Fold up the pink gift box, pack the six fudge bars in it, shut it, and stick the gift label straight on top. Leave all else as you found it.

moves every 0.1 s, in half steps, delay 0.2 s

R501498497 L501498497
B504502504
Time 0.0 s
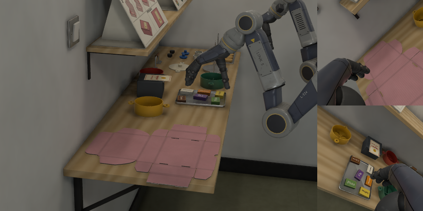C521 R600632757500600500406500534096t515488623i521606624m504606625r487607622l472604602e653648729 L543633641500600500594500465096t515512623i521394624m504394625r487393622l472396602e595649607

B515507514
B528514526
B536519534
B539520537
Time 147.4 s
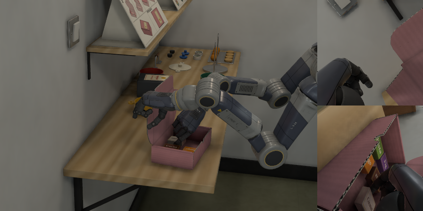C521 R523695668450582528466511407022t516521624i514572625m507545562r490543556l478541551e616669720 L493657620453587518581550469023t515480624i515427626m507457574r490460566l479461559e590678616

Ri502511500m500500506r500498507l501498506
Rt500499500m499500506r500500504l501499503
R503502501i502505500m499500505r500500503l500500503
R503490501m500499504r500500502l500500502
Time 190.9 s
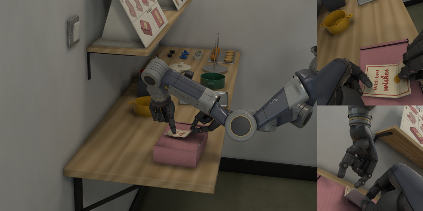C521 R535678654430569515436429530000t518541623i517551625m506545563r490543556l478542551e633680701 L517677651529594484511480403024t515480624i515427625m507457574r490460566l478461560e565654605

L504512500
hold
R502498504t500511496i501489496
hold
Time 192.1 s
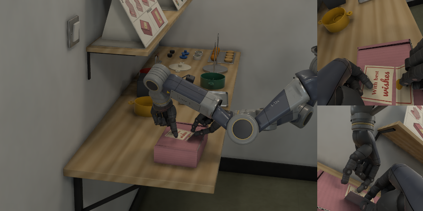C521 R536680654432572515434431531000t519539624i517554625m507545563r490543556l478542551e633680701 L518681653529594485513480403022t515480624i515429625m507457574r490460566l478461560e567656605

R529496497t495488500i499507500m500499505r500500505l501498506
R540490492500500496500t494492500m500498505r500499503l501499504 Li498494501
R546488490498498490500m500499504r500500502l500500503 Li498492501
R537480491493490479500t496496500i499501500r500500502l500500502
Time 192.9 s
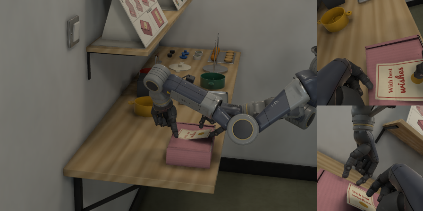C521 R545677652442581507423443529014t513525624i515565625m507542572r490541564l478539559e636682701 L518681652530594484512480403022t515480624i516430625m507457574r490460566l478461560e567656605

R480488504481490460500t501499501r500499501 Li498489501
R470494510480494458500t503500500r500499501
R462500514480496458500t504502500 Li498489501
R458502513479498461500t504502500
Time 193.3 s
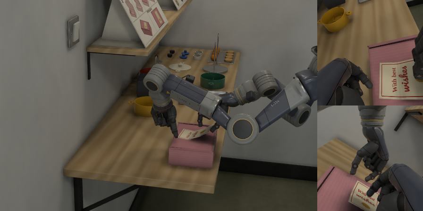C521 R544674652468594491408471525015t511524625i515566625m507543574r490541566l478539559e628677699 L518681652530594484512480403023t515480624i515428625m507457574r490460566l478461560e567656605

R462502512481500465500t505502500
R479500507488500477500t505502500 Li498489501
R494498500t506503500 Li498488501
hold
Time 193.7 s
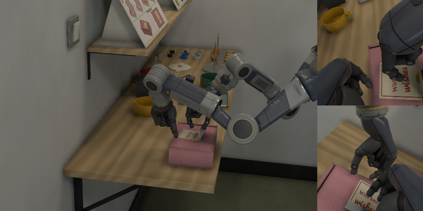C521 R536675654497597477403503525014t512525624i515566625m507543574r490540566l478539559e617669696 L518681652530594484512480403023t515480624i515428625m507457574r490460566l478461560e567656605

Rt506502500
Rt506502500
Rt504501500i500497500 L503506501498498501500
R506500498509508501500t502500500 L503492497498490501500i497487501
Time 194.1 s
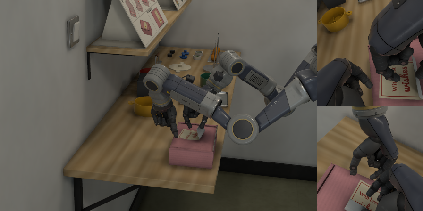C521 R535675654501597475404508525012t513527624i515566625m507543574r490540566l478539559e615667696 L518681652530594484513480403023t515480624i515428625m507457574r490460566l478461560e567656605

R512500497520516500500i500496500 L507478486498482501500i498492500
R514498498524518501500t500499500i500496500 L521474457500486500500i501503500
R515496500523518499500 L535482429i502509499e523514445
R513496501523518499500i500496500 L549498425i502509499e532514426
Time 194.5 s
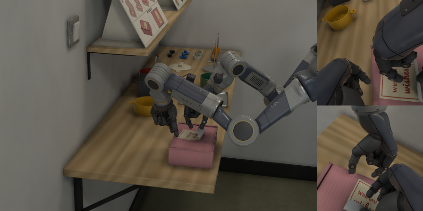C521 R536675654500598481405506531010t515527624i515563625m507543574r490540566l478539559e614666694 L518679651531594486520479404029t515480624i513416626m507457574r490460566l478461560e568657604

R511498500521516498500t499500500i500496500 L554508438e538514426
R509500501513510499500i500496500 L540516466e529512451
R509500501i501496500 L519520488i500501500e516506476
Ri501496500 L508516499e505500487
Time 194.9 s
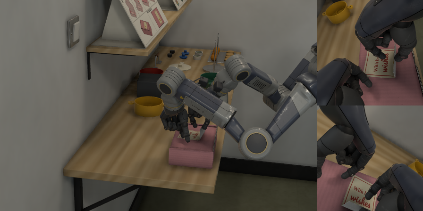C521 R538674654500600498410501544009t516527624i516558625m507543574r490540566l478539559e612663690 L527678636531594487522480405024t515480624i515426625m507457574r490460566l478461560e575662590

Ri501495500 L503510501e502496488
Rt499502500i500498500
R502498499t500514497i501489496m500500499r500500499l501500499
R498490496502500510500t503529490i505475487m500500497r500500497l501500498
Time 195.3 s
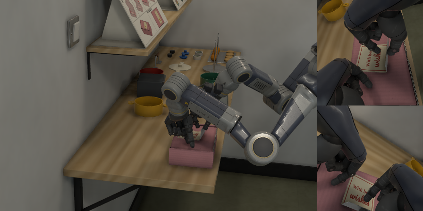C521 R539675654500600500411500545007t516527624i517553626m507543574r490540566l478539559e612663690 L530681635531594487522480404023t515480624i515428625m507457574r490460566l478461560e578662585

R495482493506500519500t500504501i500501501m500500501r499500500l500500501
R492474497508500525500t501505499i501494498m500500501l500500501 L504506498
R488468503508500529500t503521491i505478487m500500499r500501498l500500499 Li499497501
R481466506507500527500t506535480i509464473m500500497r501500497 Li499496501
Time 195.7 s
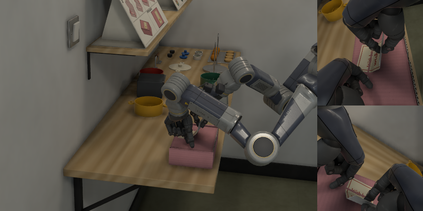C521 R538673654493600502411493545000t515536623i517547624m507543572r490540565l479539558e613663690 L530681635531594488522480404022t515480624i515429625m507457574r490460566l478461560e578662585

R477464507507500523500t505537478i508466473m500500497l501500497 Li499494501
R472466512504500514500t506538478i509464473m500500497r500500497 Li499494501
R469466513m500500497l501501498 Li499493501
R466464512500500500500m500500497r500500497l500500498
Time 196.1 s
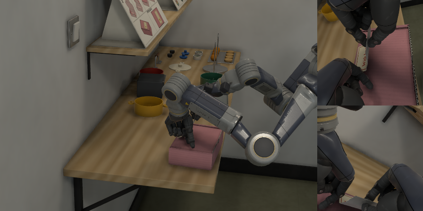C521 R533666655474596508414473544000t515537623i518545623m507543571r490540563l479539557e613664691 L530681634531594488522480404022t515480624i516430625m507457574r490460566l478461560e578662585

R468464511m500500497r500500497l500500498 Li498492501
R480464508502500506500 Li498491501
R492468506503500512500m500500497r500501497l500501498
R497480503t509536480l500501498 Li498490501
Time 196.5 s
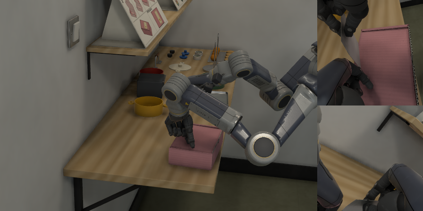C521 R526658657472596509415471544000t513538622i518546624m507544567r491540560l479540554e608658691 L530681634531594488522480404022t515480624i516430625m507457574r490460566l478461560e578662585

R501494502
Rm500501498r499501499l500501499 Li498489501
Li498489502
Li498488502
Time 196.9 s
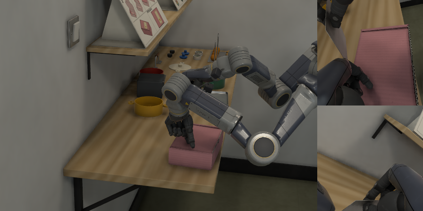C521 R524654658467594510416466543000t513539622i518546624m507544564r491541557l479541552e607657691 L530681634531594487521480404022t515480624i515429625m507457574r490460566l478461560e578662585

Rt510536479r500502499
Li498487501
hold
Li498486500
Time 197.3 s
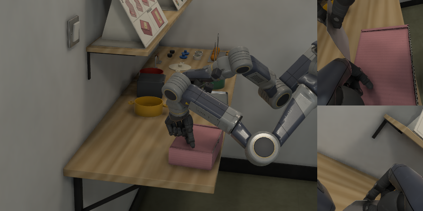C521 R524654658467594510416466543000t513539622i518546624m507545563r490542556l478541551e608657691 L530681634531594488522480404022t515480624i515429626m507457574r490460566l478461560e578662585

R503500501
R521498498
R541498494499502503500 Li498486500
R548506491500508515500e520526507 Li498485500
R543518489498518527500
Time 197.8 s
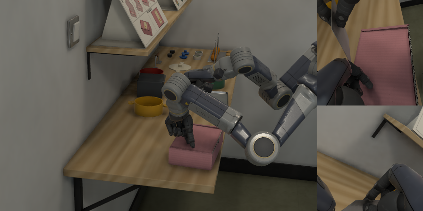C521 R527654657467594510417466543000t513539622i518546624m507545563r490543556l478542551e608658691 L530681634531594488521480404022t515480624i515429625m507457574r490460566l478461560e578662585

R531526487495522535500
R522528486495524539500
R517528489496524538500 Li498485501
R515526489498522536500t511536479
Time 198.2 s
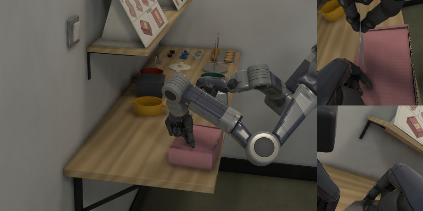C521 R535658654449585513432451554000t513539622i518546624m507545563r490543556l478542551e614665692 L530681634531594487522480404023t515480624i515427625m507457574r490460566l478461560e578662585

R510518494497514523500
R504506498498506510500
hold
hold
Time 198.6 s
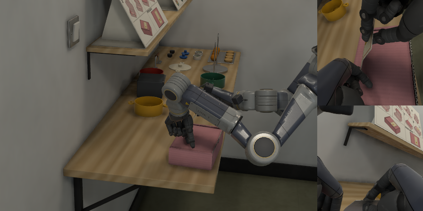C521 R537662653434573519452440564000t513538622i518546624m507545563r490543556l478542551e619669691 L530681634531594488522480404023t515480624i515427625m507457574r490460566l478461560e578662585

hold
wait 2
R499500503
hold
Rt512536479i509464473 Li497485500
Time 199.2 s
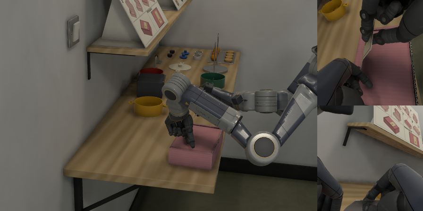C521 R536662653434573519452440564000t513538622i518546624m507545563r490543556l478542551e619669690 L530681634531594487522480404023t515480624i515427625m507457574r490460566l478461560e578662585

hold
hold
R490502506500502500500
R479504511 Li498485501
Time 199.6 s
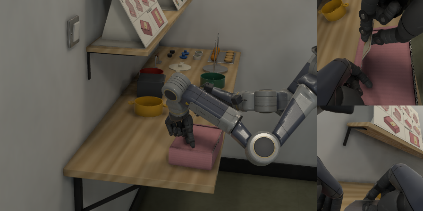C521 R536662653434573519452440564000t514538622i518546624m507545563r490543556l478542551e619669690 L530681634531594487522480404023t515480624i515427625m507457574r490460566l478461560e578662585

R482504510500502500500
R495506504
R506506500
R510508498
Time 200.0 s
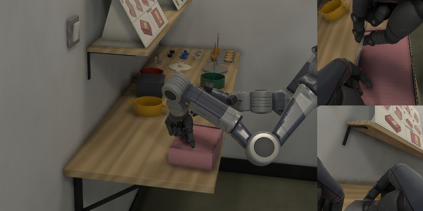C521 R533663654435573520453440564000t514538622i518546624m507545563r490543556l478542551e618668690 L530681634531594488521480404023t515480624i515427625m507457574r490460566l478461560e578662585

R516508498
R520512496 L500506504497502499500
R524518494502500504500 L498492501497514499500i498485500e484480494
R526522494502500506500 L496476502498524501500e472460486
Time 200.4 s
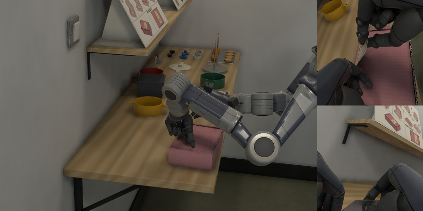C521 R535664654435573520453440564000t514538622i518546624m507545563r490543556l478542551e619669691 L530681634531594488522480404023t515480624i515427626m507457574r490460566l478461560e578662585

R526524494t513536478 L492466518498516501500e466450486
R526524494501500502500 L494462542i501509500e465448493
R522526495500500500500 L496474558i502513500e466458508
R516528498498500496500 L498490562500500500500i502512499e474476522
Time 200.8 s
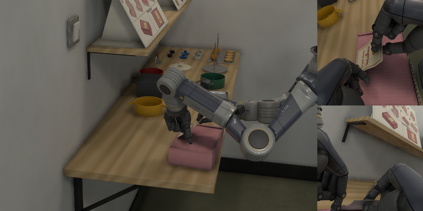C521 R539669652433571521454438564000t514538622i518546624m507545563r490543556l478542551e622672691 L528677635529594483510479403030t515480624i513412626m507457574r490460566l478461560e573655583

R511526500 L502510551
R509524501498500496500 L506524536i500502500
R506518500 L508528518
R504508498 L505526507
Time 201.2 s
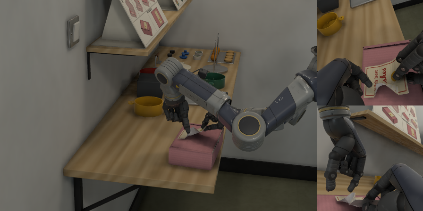C521 R543675651434572521454439564000t514538622i518546624m507545563r490543556l478542551e624673691 L527674647529594483510479403024t515480624i515426625m507457574r490460566l478461560e567649586

L503522501
L503516501
L502512499
R501500502 L502512499i500499500
